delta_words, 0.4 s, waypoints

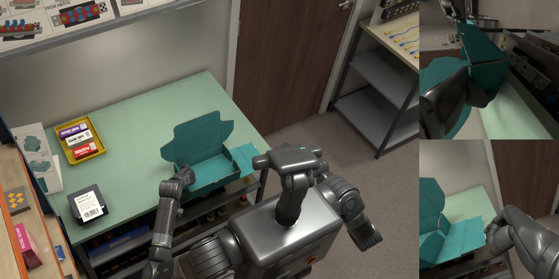R 284 1465 1075, -81 58 10, 4 -12 99, 0, tips 21 44 80, 17 48 124, 6 44 75, -10 40 66, -22 39 60. L -97 1477 968, -39 69 61, -89 -11 -44, 3, tips 15 -38 124, 22 -57 125, 4 -56 124, -13 -54 120, -27 -55 109. Base. Camera 2360, 1 78 62, 100 -2 0

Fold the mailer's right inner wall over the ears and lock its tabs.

R left 6 down 54 near 16 tipnear 6 cw 6 tipleft 6t500500500i500500500m500500500r500499500l500500500 L right 1 down 7 near 1 tipaway 0 close 3t504462478i498523488m500507497r501507497l500500500 B500500500
